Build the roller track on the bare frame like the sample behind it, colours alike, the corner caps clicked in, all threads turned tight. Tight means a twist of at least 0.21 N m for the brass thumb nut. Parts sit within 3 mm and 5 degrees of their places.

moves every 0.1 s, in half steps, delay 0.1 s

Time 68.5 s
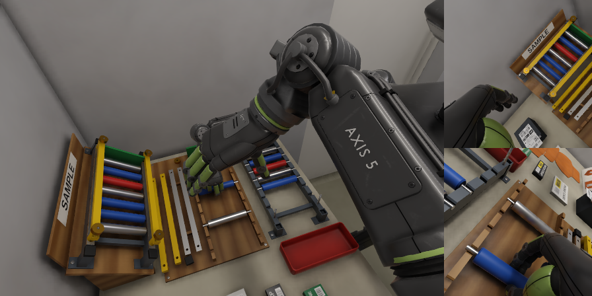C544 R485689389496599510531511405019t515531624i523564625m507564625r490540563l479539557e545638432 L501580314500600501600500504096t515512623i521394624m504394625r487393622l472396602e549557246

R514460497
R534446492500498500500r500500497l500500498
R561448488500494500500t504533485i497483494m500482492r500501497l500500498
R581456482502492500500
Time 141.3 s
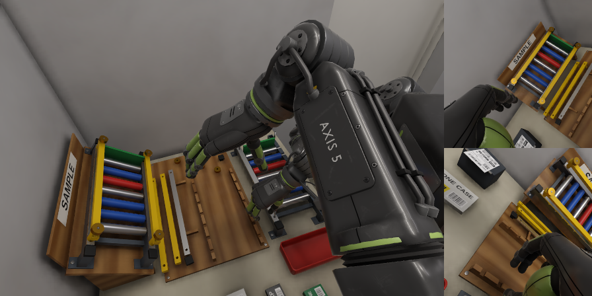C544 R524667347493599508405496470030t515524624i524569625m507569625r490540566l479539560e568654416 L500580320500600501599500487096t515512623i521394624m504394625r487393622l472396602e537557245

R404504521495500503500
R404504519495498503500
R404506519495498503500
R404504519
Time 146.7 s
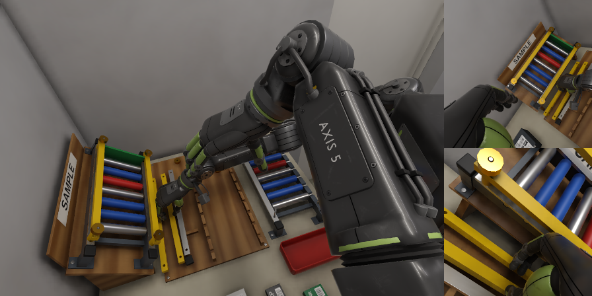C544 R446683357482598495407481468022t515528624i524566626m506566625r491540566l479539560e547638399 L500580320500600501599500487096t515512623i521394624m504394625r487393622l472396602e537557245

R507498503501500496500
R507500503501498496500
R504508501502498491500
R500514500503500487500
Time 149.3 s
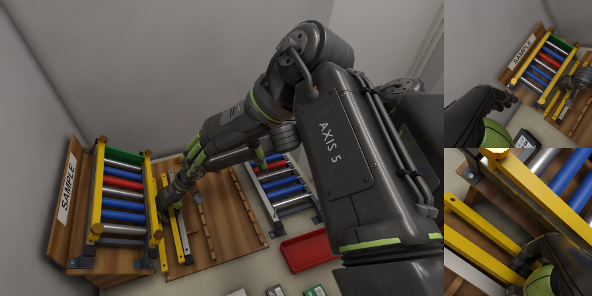C544 R447687358497600500406497467013t515532624i524561625m506561625r491540564l479539558e543632392 L500580320500600501599500487096t515512623i521394624m504394625r487393622l472396602e537557245

R504490501497502507500i498491497m500492496r500500497l500500497
R504480501496500511500
R504472501495498514500r499500497
R509468502495500512500r499500497l501501498
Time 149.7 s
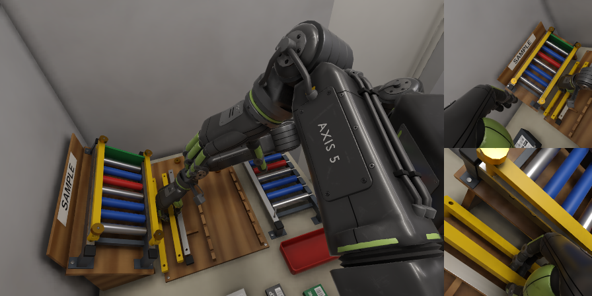C544 R447685358492600498406492467013t515533624i523561625m506561625r491540561l479539555e544635396 L500580320500600501599500487096t515512623i521394624m504394625r487393622l472396602e537557245

R515466503496500509500
R524466507r500501498l500501498
R531468509
R522480507
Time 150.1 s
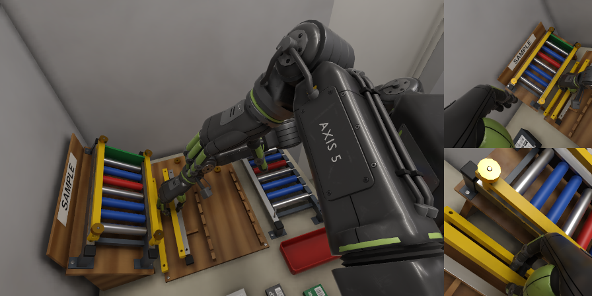C544 R450679358486599495407486467013t515533624i523561625m507561625r490540558l479540553e548638403 L500580320500600501599500487096t515512623i521394624m504394625r487393622l472396602e537557245

R509492502500500500500r500501499l500501499
hold
hold
Rt501517495r500501499
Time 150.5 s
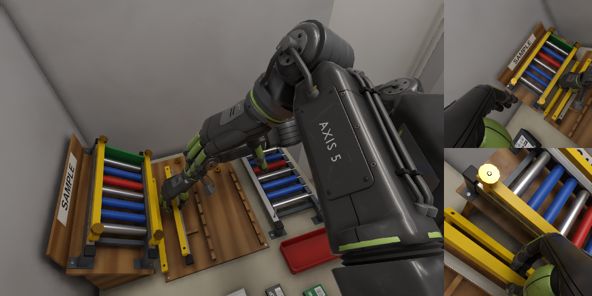C544 R452677359486599496407486467013t515533624i523561625m507561625r490541557l478541551e549639405 L500580320500600501599500487096t515512623i521394624m504394625r487393622l472396602e537557245

hold
R515484505
R533462511501500498500t501518494r499501499
R554448520
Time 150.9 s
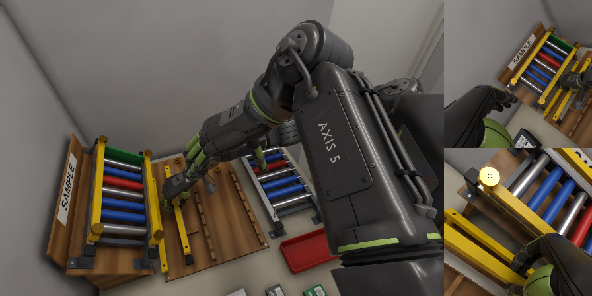C544 R454675360487599496407486467013t515533625i523561625m507561625r490542556l478541551e549639406 L500580320500600501599500487096t515512623i521394624m504394625r487393622l472396602e537557245

R572446526501500498500
R584456532503500495500e536500563
R590466534e540500564
R593476535501500496500
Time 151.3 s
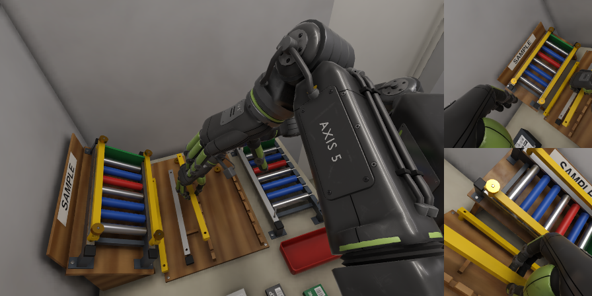C544 R470665366488599497406488467013t514533624i523561625m507561625r490542556l478541551e556640418 L501579320500600501599500487096t515512623i521394624m504394625r487393622l472396602e537557245

R595484537503502493500
R595486537
R595488537503500495500
R595490537503500493500
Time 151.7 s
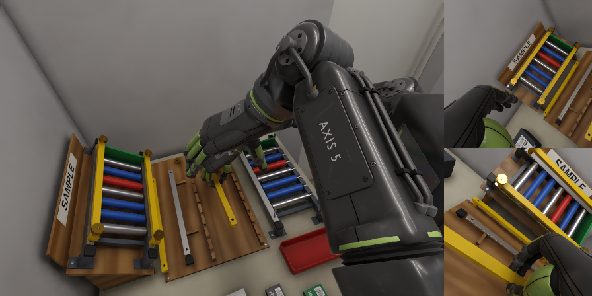C544 R490661374491600499406491468013t514533624i523561625m507561625r490542556l478541551e568641432 L500580321500600501599500487096t515512623i521394624m504394625r487393622l472396602e537557245

R595490537
R595488537503500495500
R595488537503500495500
R584500533501500496500
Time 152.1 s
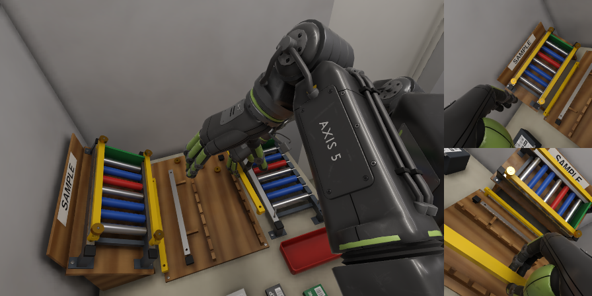C544 R508660381493600500405494468013t514533624i523561625m507561625r490542556l478541551e582638444 L500580321500600501599500487096t515512623i521394624m504394625r487393622l472396602e537557245

R568514527501500496500
R543516515501500496500
R517508504
hold
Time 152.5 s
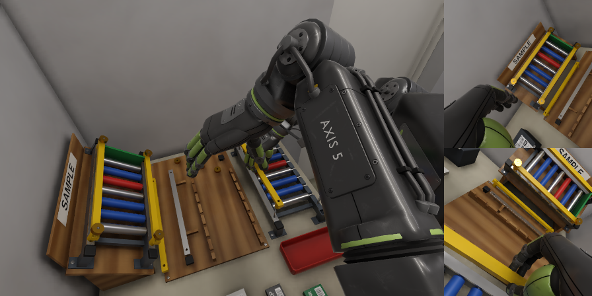C544 R523662388496600501405497468013t514533624i523561625m507561625r490542556l478541551e595634452 L501579321500600501599500487096t515512623i521394624m504394625r487393622l472396602e537557245

hold
Rt503518494i499492498m499491496r500501500
hold
R504496499502502500500
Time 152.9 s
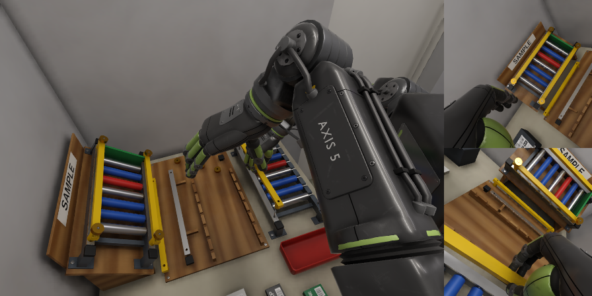C544 R523662387497600501405497468013t514533624i523561625m506561625r490543556l478541551e595634452 L500580321500600501599500487096t515512623i521394624m504394625r487393622l472396602e537557245

R503496497504506499500
R503496495504508501500
R503500497
R504502499
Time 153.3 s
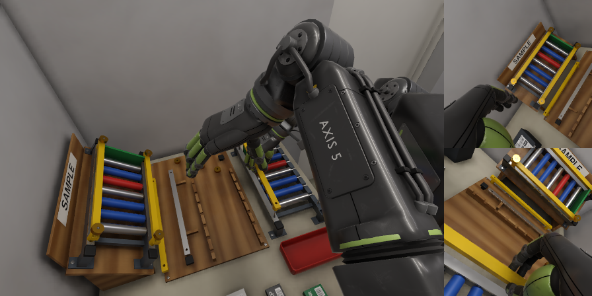C544 R523662387497600503404498472013t515533624i524561626m506561625r490543556l478541551e594635451 L500580321500600501599500487096t515512623i521394624m504394625r487393622l472396602e537557245

R502504500502500500500
R501504498
R499502496502502500500
R499502496502502501500
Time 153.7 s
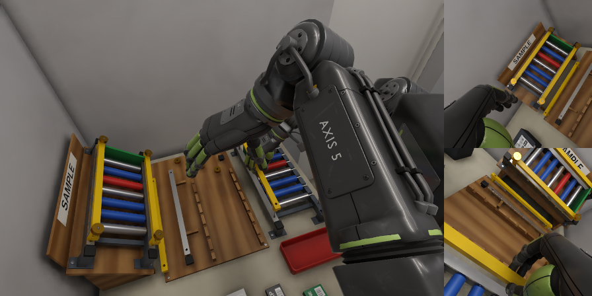C544 R524663387497600504404498472013t515533624i524561626m506561625r490543556l478541551e594635451 L500580321500600501599500487096t515512623i521394624m504394625r487393622l472396602e537557245

R501500498
R506500499502498501500
R504500499
hold
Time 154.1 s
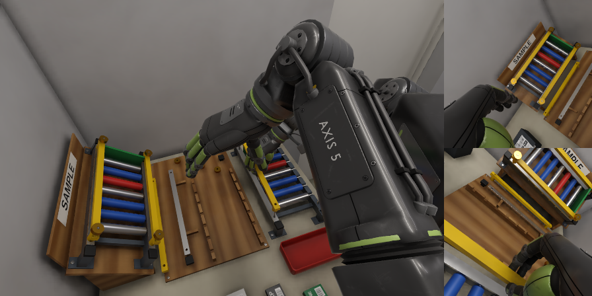C544 R524664387496600506404498472013t515533625i524561626m506561625r490543556l478541551e594636450 L500580321500600501599500487096t515512623i521394624m504394625r487393622l472396602e537557245

R501500498502500500500
hold
hold
R502498500
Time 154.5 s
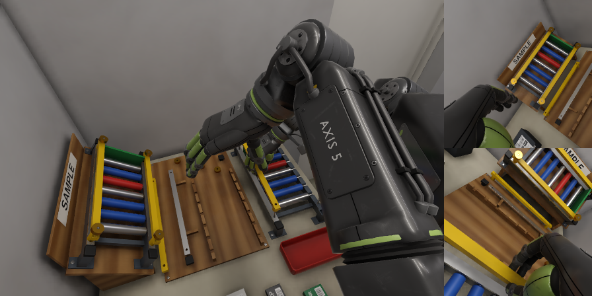C544 R524664387496600506404498472013t515533624i524561626m506561625r490543556l478541551e593636450 L500580321500600501599500487096t515512623i521394624m504394625r487393622l472396602e537557245

R502490501499498502500
R502482501495496503500
R502488500
R502500500
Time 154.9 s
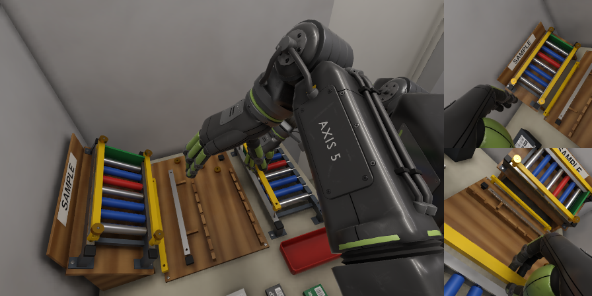C544 R524662387495600504405496471013t515533624i524561626m506561625r490543556l478541551e595635451 L500580321500600501599500487096t515512623i521394624m504394625r487393622l472396602e537557245

R501504498
R500504498502502500500
R500502498
R500500498502502501500t501517494m500492497
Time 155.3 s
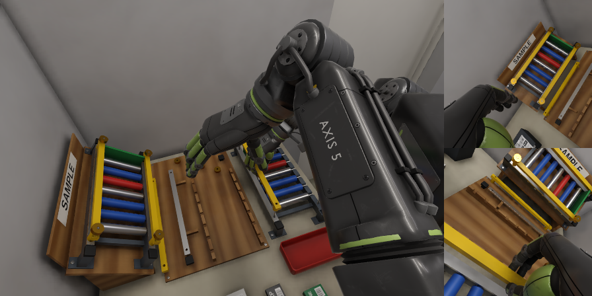C544 R523663387495600505404497471013t515533624i524561626m506561625r490543556l478541551e595635451 L500580321500600501599500487096t515512623i521394624m504394625r487393622l472396602e537557245

R503500497502500501500
R505500497502498501500
R504500499
R502502500502500501500
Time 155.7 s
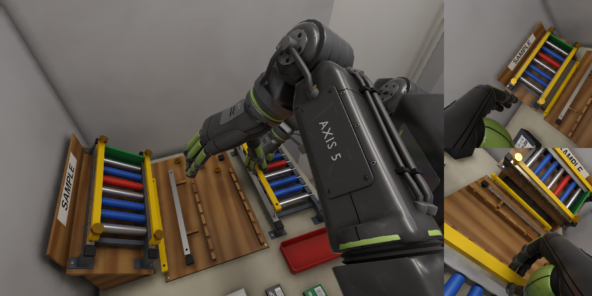C544 R524664387494600506404496471013t514533624i524561626m506561625r490543556l478541551e595636451 L500580321500600501599500487096t515512623i521394624m504394625r487393622l472396602e537557245

hold
R501498498
hold
hold
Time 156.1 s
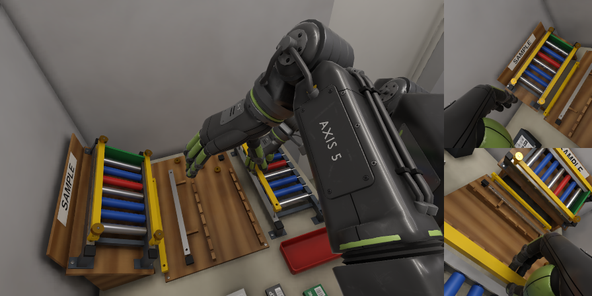C544 R523664387494600507404496471013t514533624i524561626m507561625r490543556l478541551e595636450 L500580321500600501599500487096t515512623i521394624m504394625r487393622l472396602e537557245

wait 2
R501498498
hold
Ri499491497m499491496
hold
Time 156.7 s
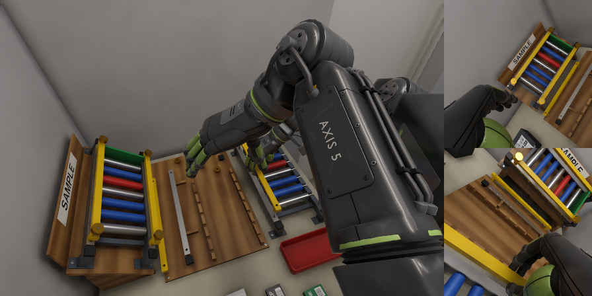C544 R523664387494600507404496471013t514533624i524561626m507561625r490543556l478541551e595636450 L500580321500600501599500487096t515512623i521394624m504394625r487393622l472396602e537557245

hold
hold
R501498498498500500500
R501500498496500501500
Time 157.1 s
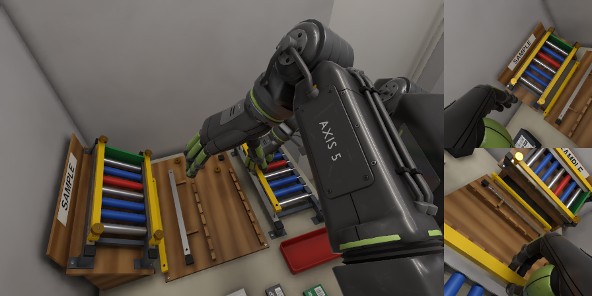C544 R523664387494600506404496471013t514533624i524561626m506561625r490543556l478541551e595636450 L500580321500600501599500487096t515512623i521394624m504394625r487393622l472396602e537557245

R500500500
R500500500498498499500
R500500500
R502500500
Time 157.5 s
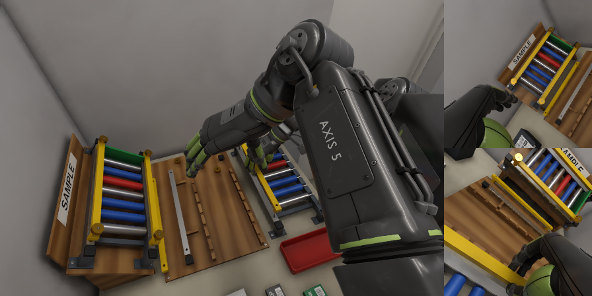C544 R523665387494600504405496470013t514533624i524561626m506561625r490543556l478541551e596636451 L500580321500600501599500487096t515512623i521394624m504394625r487393622l472396602e537557245

R504500499500502500500
hold
R504498499
R502500500498500500500
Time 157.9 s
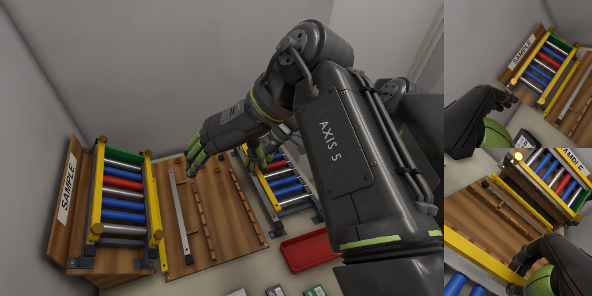C544 R523666387495600504404496471013t514533624i524560626m506561625r490543556l478541551e596636451 L500580321500600501599500487096t515512623i521394624m504394625r487393622l472396602e537557245

R502500500496500499500
R502500500t503517495
hold
hold
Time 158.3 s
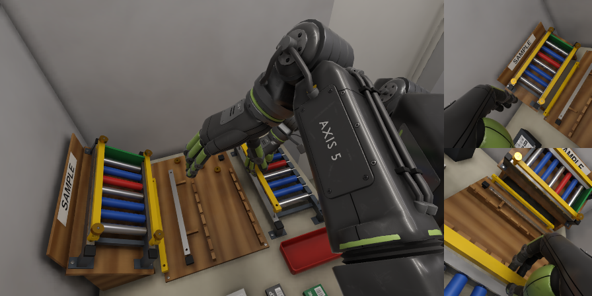C544 R523666387495600502404496471013t515533624i524560625m506561625r490543556l478541551e597635451 L500580321500600501599500487096t515512623i521394624m504394625r487393622l472396602e537557245

hold
R499500496502500501500
R499504494505500503500
R499504496505500503500
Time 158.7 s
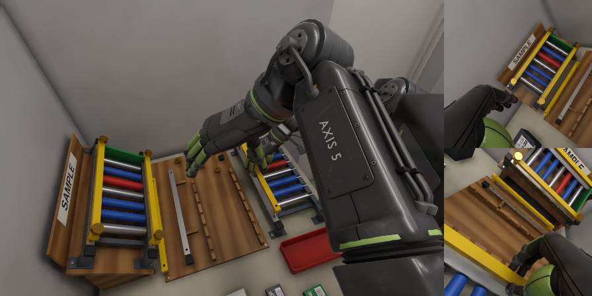C544 R523667387495600503404496471013t515533625i524560625m506561625r490543556l478541551e597636451 L500580321500600501599500487096t515512623i521394624m504394625r487393622l472396602e537557245

R500504498504500501500
R503504497
R505504497
R501504498498500500500
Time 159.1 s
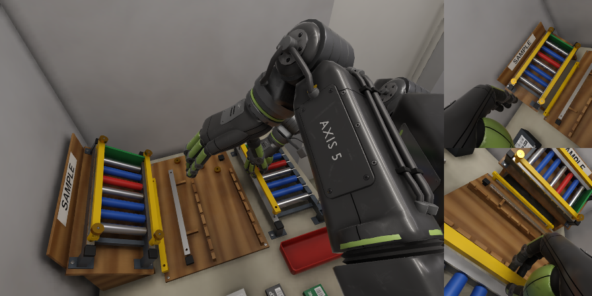C544 R523668387494600505404496471013t515533625i524560625m506561625r490543556l478541551e596637450 L500580321500600501599500487096t515512623i521394624m504394625r487393622l472396602e537557245

R498504500498500499500
R502506500498500499500
R506508499
R504510499
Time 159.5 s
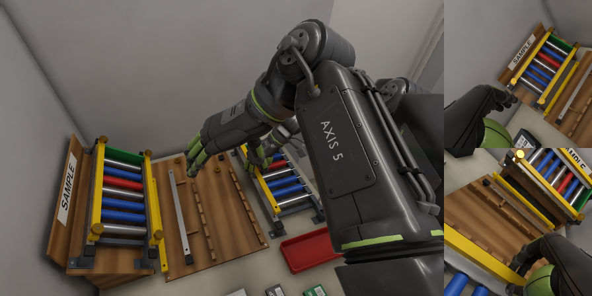C544 R523668387494600503404495471013t515533625i524560625m506561625r490543556l478541551e597637450 L501579321500600501599500487096t515512623i521394624m504394625r487393622l472396602e537557245

R500512500498500499500
hold
hold
hold
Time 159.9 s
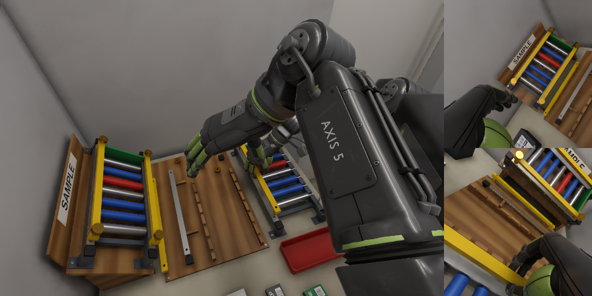C544 R523669387494600502404495471013t514532625i524560625m506560625r490543556l478541551e597637451 L501579321500600501599500487096t515512623i521394624m504394625r487393622l472396602e537557245

R502502500501500498500
R504496499504500499500
R506498499504500501500
R508500498
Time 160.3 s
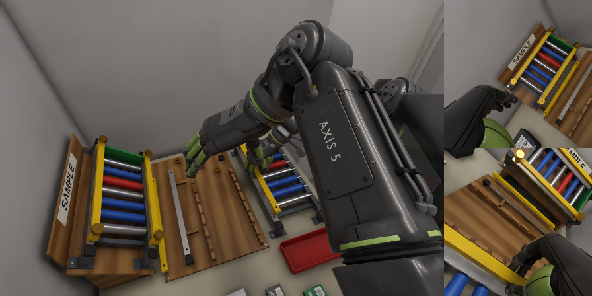C544 R523668387494600504404496471013t515532625i524560625m506560625r490543556l478541551e597637450 L500580321500600501599500487096t515512623i521394624m504394625r487393622l472396602e537557245

R503504497
R498504499
R500504498
R504504499498500500500
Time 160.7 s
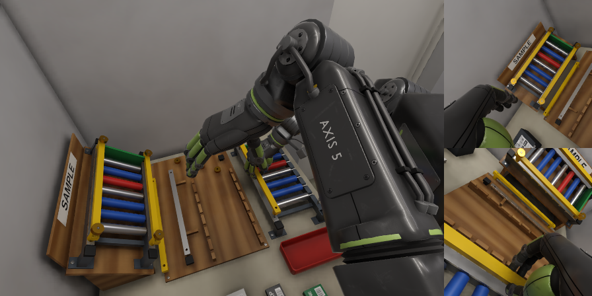C544 R523669387494600504404496471013t515532625i524560625m506561625r490543556l478541551e597637450 L501580321500600501599500487096t515512623i521394624m504394625r487393622l472396602e537557245

R502504500
R496502501
R498502500498500499500
R502502500
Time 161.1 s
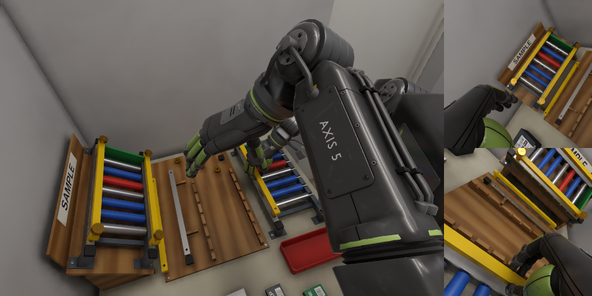C544 R523671387495600503404496471013t515532625i524560625m506560625r490543556l478541551e598637450 L500580321500600501599500487096t515512623i521394624m504394625r487393622l472396602e537557245

hold
hold
hold
R501502498501500498500
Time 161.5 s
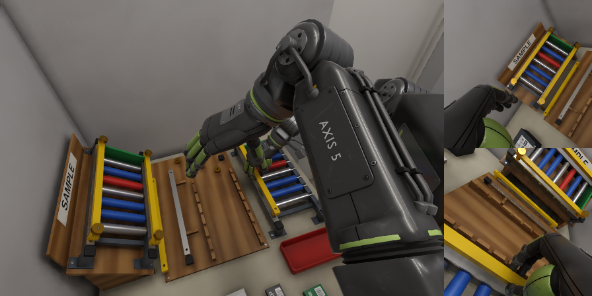C544 R523671387495600502404496471013t515532625i524560625m506561625r490543556l478541551e598637450 L500580321500600501599500487096t515512623i521394624m504394625r487393622l472396602e537557245

R501508498503500497500
R501510498
R501510498502500500500
R503510497e500498500
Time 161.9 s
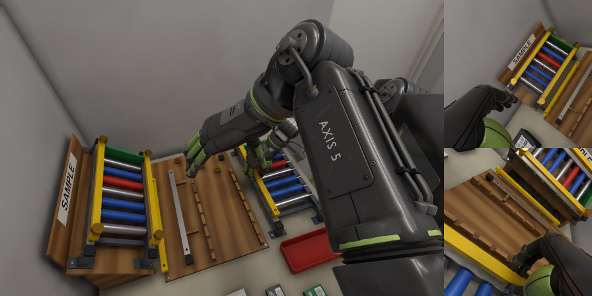C544 R523673387497600503404498471013t515532625i524560625m506561625r490543556l478541551e598638450 L500580321500600501599500487096t515512623i521394624m504394625r487393622l472396602e537557245

R504510499
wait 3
R501500498t501513496i499494498m500494497
Rt500505499i499498499m500498499
Rt500499500i500501500m500501500
Rt500497500i500503500m500503500
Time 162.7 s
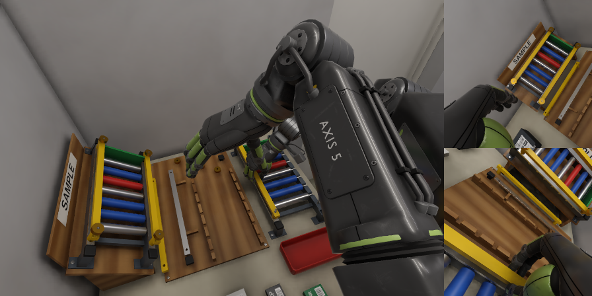C544 R523675387497600504404498471013t515532625i524560625m506561625r490543556l478541551e598638450 L500580321500600501599500487096t515512623i521394624m504394625r487393622l472396602e537557245

Rt500495500i500505500m500505500
Rt501495499i500505500m500506500r500498503l500499501
Rt501497499m500503500r500499503l501498505
Rt501500500i500501500r500498507l500499504
